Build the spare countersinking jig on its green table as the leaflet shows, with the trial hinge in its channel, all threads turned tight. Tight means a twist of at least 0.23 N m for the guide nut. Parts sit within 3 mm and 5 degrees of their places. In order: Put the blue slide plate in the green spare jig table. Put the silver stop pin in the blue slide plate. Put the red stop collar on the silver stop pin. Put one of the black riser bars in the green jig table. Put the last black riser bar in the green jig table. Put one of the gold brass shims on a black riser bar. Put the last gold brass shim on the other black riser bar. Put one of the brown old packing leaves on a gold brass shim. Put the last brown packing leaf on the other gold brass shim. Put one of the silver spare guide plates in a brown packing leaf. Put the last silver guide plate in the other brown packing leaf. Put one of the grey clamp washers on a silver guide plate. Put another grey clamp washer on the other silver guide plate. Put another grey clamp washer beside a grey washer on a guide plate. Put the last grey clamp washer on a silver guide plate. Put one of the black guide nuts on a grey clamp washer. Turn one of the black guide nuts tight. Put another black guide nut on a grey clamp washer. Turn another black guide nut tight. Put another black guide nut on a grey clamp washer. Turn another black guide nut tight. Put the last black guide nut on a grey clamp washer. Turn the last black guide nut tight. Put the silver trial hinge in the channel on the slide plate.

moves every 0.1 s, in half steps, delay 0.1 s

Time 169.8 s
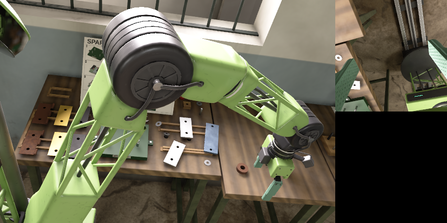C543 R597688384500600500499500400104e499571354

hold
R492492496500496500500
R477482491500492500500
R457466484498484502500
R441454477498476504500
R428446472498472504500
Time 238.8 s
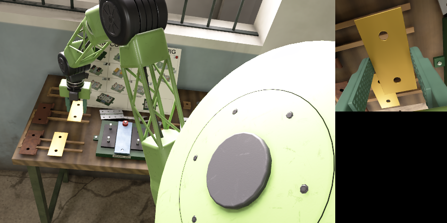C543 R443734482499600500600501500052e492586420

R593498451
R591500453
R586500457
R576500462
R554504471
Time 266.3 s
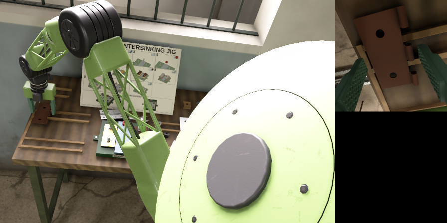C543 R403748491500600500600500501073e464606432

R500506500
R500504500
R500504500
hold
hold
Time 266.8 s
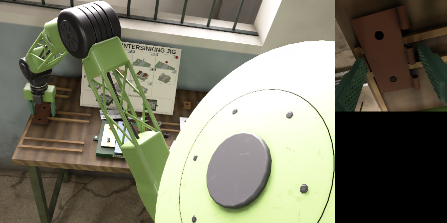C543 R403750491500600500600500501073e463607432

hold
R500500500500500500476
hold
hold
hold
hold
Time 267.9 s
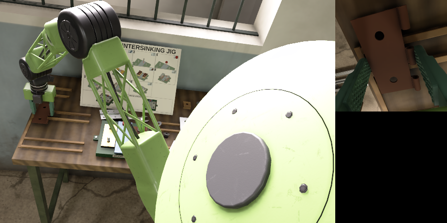C543 R403749491500600500600500501062e464606432

R520418493500498500500
R541440484500484500500
R557474479500464500500
R561492478498444498500
R561492476500432498500
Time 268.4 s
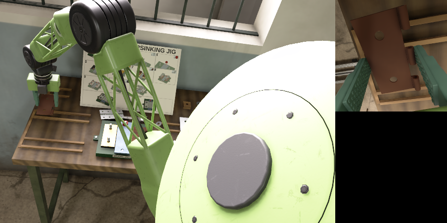C543 R411734488500600500599500514062e474596425

R561496476500426500500
R561498476500424500500
R561500478500422498500
R561500476500422498500
R561498476498424500500
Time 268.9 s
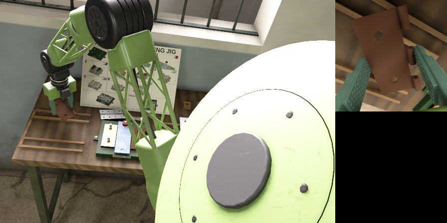C543 R427733482500600500568500573062e483589421

R561498476498424500500
R561498478500424498500
R561500478500424498500
R561500476500424500500
R561498476500424500500
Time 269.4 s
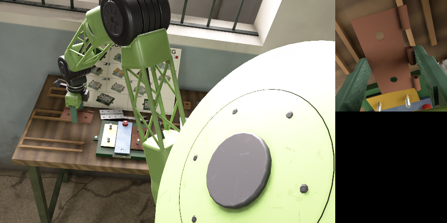C543 R444733476500600500504500600062e493584417

R561498476500422500500
R559498479500422500500
R561500478500424500500
R557500479500424498500
R553498479500424498500
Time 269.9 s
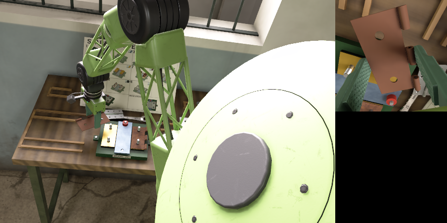C543 R460733471499600500437500578062e502579413

R547500481500424500500
R539502486500424500500
R533502488500428500500
R525504491500440500500
R518504493500458500500
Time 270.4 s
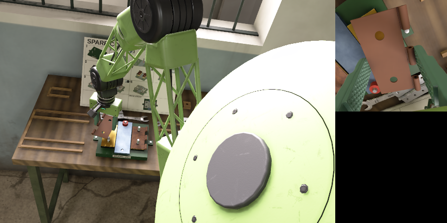C543 R472734466500600500402500519062e508576410

R508504498500478498500
hold
hold
R500510500500500502500
R500522500
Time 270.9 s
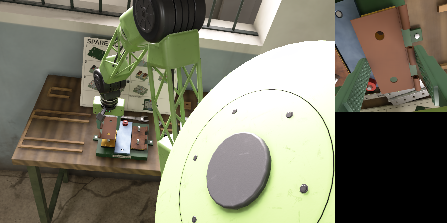C543 R474735465501600500400501500062e509576410

R500522500
R500516500
R502512498
R502516500
R500514500
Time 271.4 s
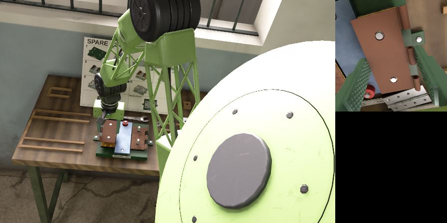C543 R474740465500600500400500499062e507578414

R500512500
R500508500
R500506500
R500506500
R500504500
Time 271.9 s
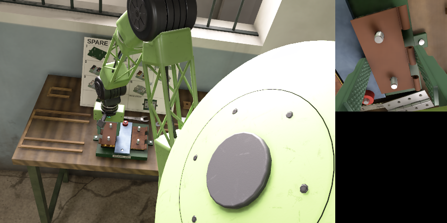C543 R474743465500600500400500500062e506579416

hold
hold
R500504500
R500508500
R500508500
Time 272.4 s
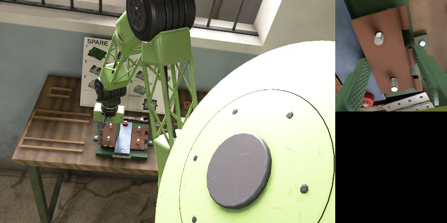C543 R474744465500600500400500500062e505580417

R500506500
hold
hold
hold
R500500500500500500510
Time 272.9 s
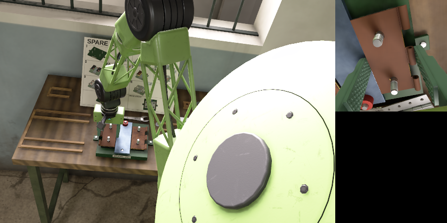C543 R474745465500600500400500500062e504581418

R500500500500500500507
hold
hold
R500498500
R500484500
